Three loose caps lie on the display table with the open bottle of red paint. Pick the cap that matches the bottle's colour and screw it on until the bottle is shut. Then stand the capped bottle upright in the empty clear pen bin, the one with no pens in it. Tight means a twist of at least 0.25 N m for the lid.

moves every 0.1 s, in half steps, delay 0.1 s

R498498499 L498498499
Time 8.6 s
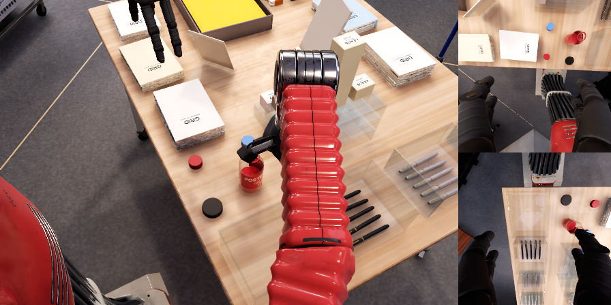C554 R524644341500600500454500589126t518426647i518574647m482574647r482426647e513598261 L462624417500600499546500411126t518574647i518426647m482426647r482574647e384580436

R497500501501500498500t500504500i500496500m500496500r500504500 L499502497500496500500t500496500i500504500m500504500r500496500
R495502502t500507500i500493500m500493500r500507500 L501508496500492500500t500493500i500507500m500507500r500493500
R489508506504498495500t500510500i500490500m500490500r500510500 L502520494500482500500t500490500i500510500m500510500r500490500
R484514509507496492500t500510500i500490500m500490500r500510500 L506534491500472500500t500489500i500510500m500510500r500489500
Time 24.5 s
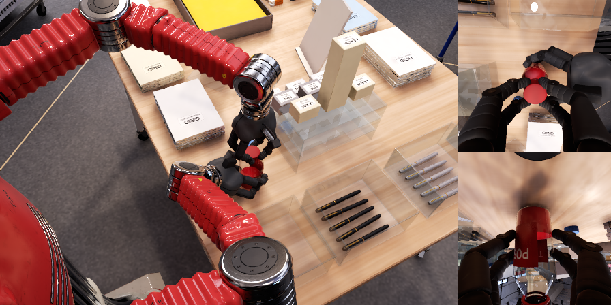C554 R513708386561561550437500577056t519464646i518536647m482534647r482465647e510633292 L513686387500600500411500455011t520513645i518486646m482488645r482514645e439619421

Rt500494500i500507500m500508500r500494499 Li505532481m505528484r505470483
Rt500490500i500509500m500510500r500489500 Li505532481m505528484r505470483
Rt499486500i500510500m500512500r500487500 L499500497i505532481m505528484r505470483
Rt499493500m500508500r500492500 Lt496479489i505532481m505528484r505471483
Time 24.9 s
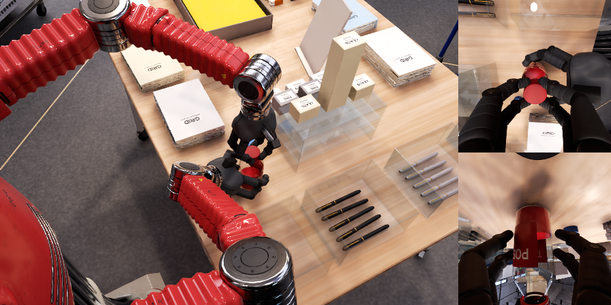C554 R513708387561561551436500577071t519456646i518543647m482541647r482457646e510633292 L513686387500600500411500455011t520513645i518486646m482488645r482514645e439619421

Li505532481m505528484r505471483
R497496497t500502500 Li505532481m506528484r505471483
R490490492 Li505532481m506528484r505471483
R479482483 Li505533481m506528484r506471484
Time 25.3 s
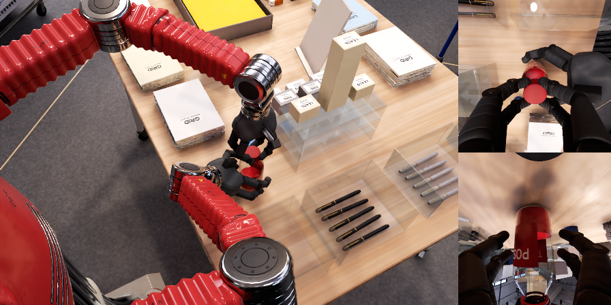C554 R513708386561561551436500577080t518451646i518548647m482547647r482452646e510633292 L514686387500600500410500455011t520513645i518486646m482488645r482514645e439619421

R461472469e506478491 L496498499i506533481m506528484r506471484
R448462458e506470490 L496494499i506533481m506528484r506471484
R440452450496500505500 L498478499i506533481m506528484r506471483
R437446447492500510500 L499460497t496482491i506529484m506525487r506474486
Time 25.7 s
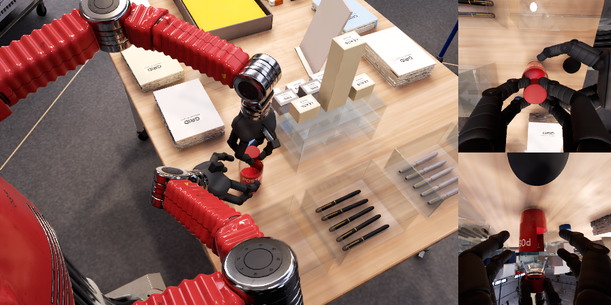C554 R504702379560562551436500577080t518452646i518548647m482548647r482452646e511629290 L513686387500600500410500456011t520513645i518486646m482488645r482514645e439619421

R434442445488500513500 L500442494t496481490i506531482m506527485r506472485
R438444449486502514500 L500434489t497486494i506524489m507519491r506480491
R451452461488500514500e500460489 L503420475t497484492i506527486m506522488r506477488
R469470475492500510500 L505416461t497481491i506530483m506525486r506473486
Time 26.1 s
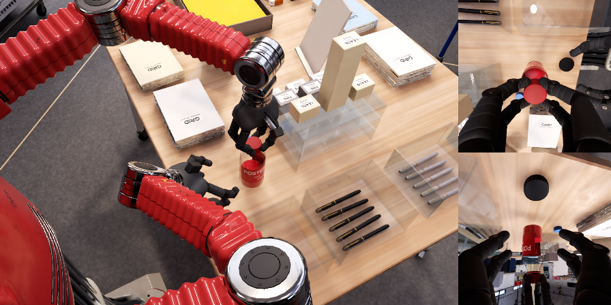C554 R492692369555570546436500577080t518452646i518548647m482548647r482452646e512621286 L514676386500600499410500456012t520514645i518486646m482488646r482514645e439614420

R484484487 L509414445t497479489i506533481m506528484r506470484
L512420438i506533481m506528484r506470484e524454451
R498496499499500502500 L512442427i506533481m506528484r506470483
R498496499 L515464413i506533481m506528484r506470483
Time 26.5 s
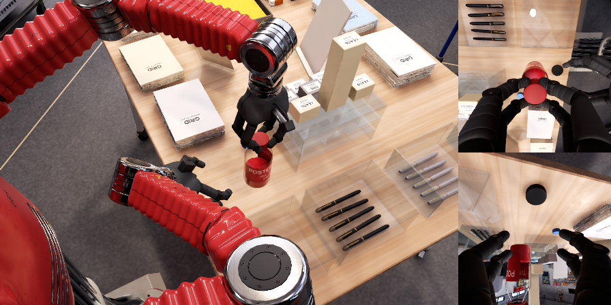C554 R488688366552574543436500577080t518452646i518548647m482548647r482452646e512617285 L516659375500600499410500456012t520514645i518486646m482488645r482514645e443605413

L518482402i506533481m506528484r506470483
L518492395i506533481m506528484r506470483
L519496393i506533481m507528484r506470483
L517498399i506533481m507528484r507470483
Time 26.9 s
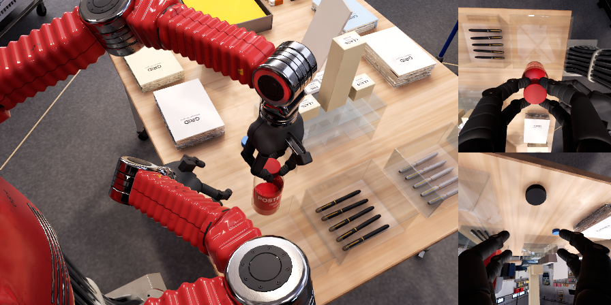C554 R488688366551574543436500577080t518452646i518548647m482548647r482452646e512617285 L520655352500600499410500456012t520514645i518486646m482488646r482514645e450603398

L514510411i506533481m507528484r507470483
L512526432i506533481m507528484r507470483
L507550460i507533481m507528484r507470483
R498498499 L501570481i507533481m507528484r507470483
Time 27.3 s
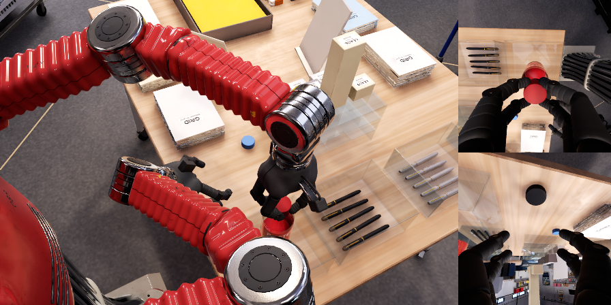C554 R488688366551574543436500577080t518452646i518548647m482548647r482452646e512617285 L524659335500600500410500456012t520514645i518486646m482488645r482514645e456605383

L498580495i507533481m507528484r507470483
L499576497i507533481m507528484r507470483
L499568497i507533481m507528484r507470483
L499554497i507533481m507528484r507470483
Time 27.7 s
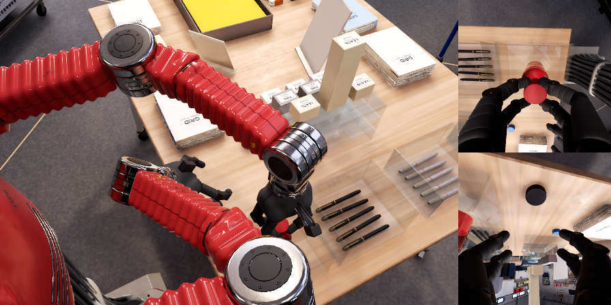C554 R488688366551574543436500577080t518452646i518548647m482548647r482452646e512617285 L524675334500600500411500455012t520514645i518486646m482488645r482514645e458613383

L497536501i507533481m507528484r507470483
L498520499i507533481m507528484r507470483
L498512499t496479489i507533481m507528484r507470483
L498506499i507533481m507528484r507470483
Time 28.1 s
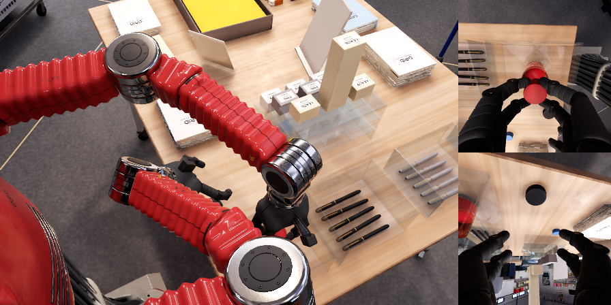C554 R488688366551574543436500577080t518452646i518548647m482548647r482452646e512617285 L524685334500600499410500455012t520514645i518486646m482488645r482514645e459618384

Li507533481m507528484r507470483
Li507533481m507528484r507471483
L498498499i507533481m507528484r507471483
Li507533481m507528484r507471483
Lt498484493i506526487m506522489r506477489
Lt499494498i502509497m502508497r502492497
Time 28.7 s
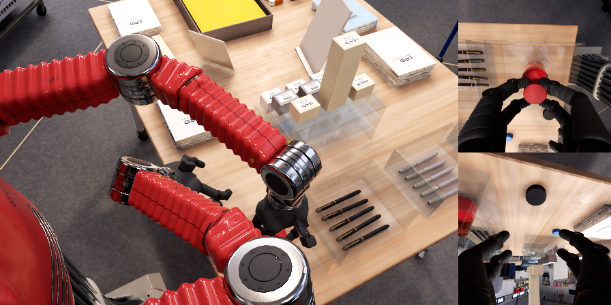C554 R488688366551574543436500577080t518452646i518548647m482548647r482452646e512617285 L524685334500600499410500455012t519514645i518486646m482488646r482514645e459619384

Lt500501500i500500501m500499500r500501500
Li500499500
Lt499501500m500499500
Li500500499r500501500
Lt499503500i500498500m500497500r500503500
Lt499508500i500492500m500490500r500508500
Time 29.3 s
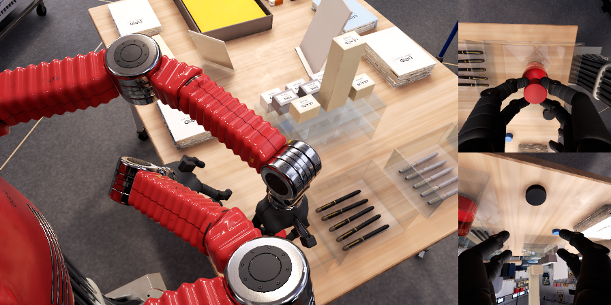C554 R488688366551574543436500577080t518452646i518548647m482548647r482452646e512617285 L524685334500600499410500455016t520516646i518484646m482486646r482516645e459619384

Lt498514500i500487500m500484500r500514500
L498498499t499514500i500486500m500484500r500514501
Lt499506500i500493500m500493500r500507501
Lt500500501i500499501r500501501
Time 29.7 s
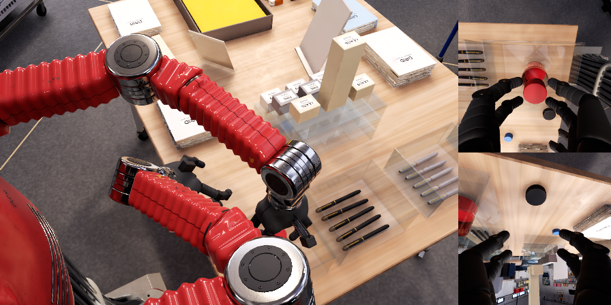C554 R488688366551574543436500577080t518452646i518548647m482548647r482452646e512617285 L524686334500600499410500455043t518530646i518471646m482471646r482529646e459619384

Lt500497501m500502501
Li500502500
hold
L498490499
L498480499
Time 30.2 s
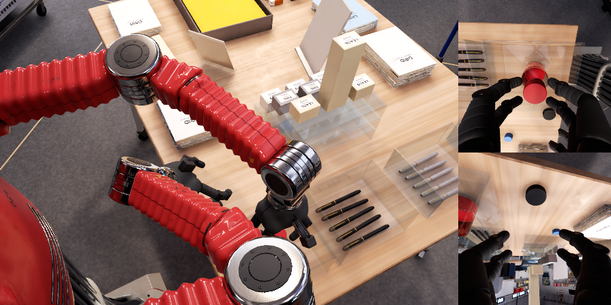C554 R488688366551574543436500577080t518452646i518548647m482548647r482452646e512617285 L524686334500600499410500455040t518528647i518472647m482472647r482528647e459619384

L498464499
L498450499e497468497
L498436499
L498426499
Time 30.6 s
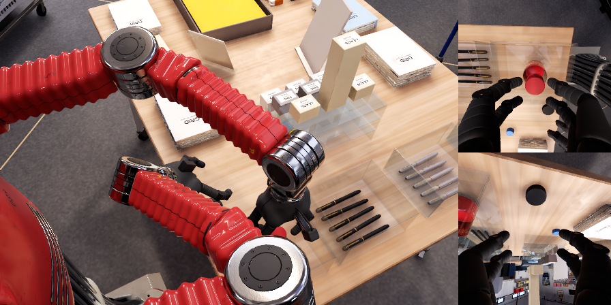C554 R488688366551574543436500577080t518452646i518548647m482548647r482452646e512617285 L524677334500600499410500455039t518528647i518472646m482472647r482528647e458615383

L496426499
L498426499
L498444499
L498462499
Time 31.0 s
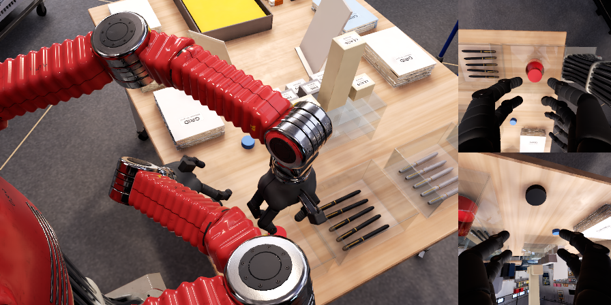C554 R488688366551574543436500577080t518452646i518548647m482548647r482452646e512617285 L524664334500600499410500456039t518528647i518472646m482472647r482528647e457607382

L499480497
hold
hold
hold
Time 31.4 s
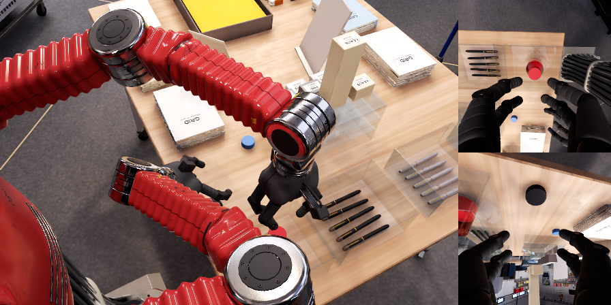C554 R488688366551574543436500577080t518452646i518548647m482548647r482452646e512617285 L524659334500600499410500456039t518528647i518472646m482472647r482528647e457605381

hold
hold
hold
hold
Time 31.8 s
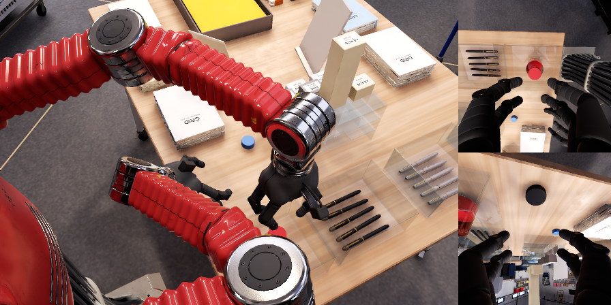C554 R488688366551574543436500577080t518452646i518548647m482548647r482452646e512617285 L524659334500600499410500456039t518528647i518472646m482472647r482528647e457605381

hold
hold
hold
hold
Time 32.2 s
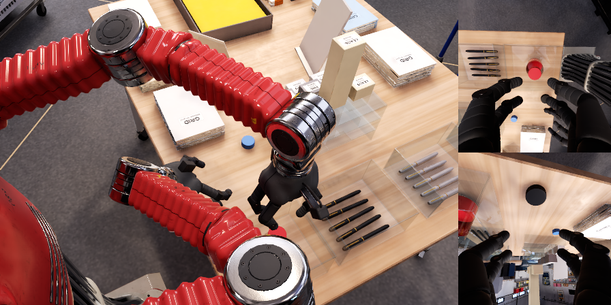C554 R488688366551574543436500577080t518452646i518548647m482548647r482452646e512617285 L524659334500600499410500456039t518528647i518472646m482472647r482528647e457605381

done
